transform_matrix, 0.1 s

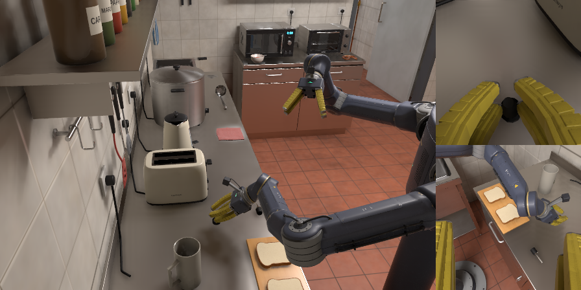R 503 -72 419, 4 84 -54, 99 -12 -11, 110. L 765 187 67, 76 15 -63, 19 -98 0, 15. Camera 409 1119 945, 30 -82 -50, -94 -34 0
right matrix: 0.153 0.987 0.043 0.503 0.533 -0.119 0.838 -0.072 0.832 -0.105 -0.544 0.419; gripper: 0.110
left matrix: 0.618 0.188 0.764 0.765 0.116 -0.982 0.147 0.187 0.778 -0.002 -0.629 0.067; gripper: 0.015

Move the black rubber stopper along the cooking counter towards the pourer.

right matrix: 0.060 0.998 -0.030 0.526 0.602 -0.012 0.798 -0.065 0.796 -0.066 -0.602 0.368
left matrix: 0.618 0.201 0.760 0.760 0.122 -0.979 0.160 0.186 0.777 -0.006 -0.630 0.048; gripper: 0.011
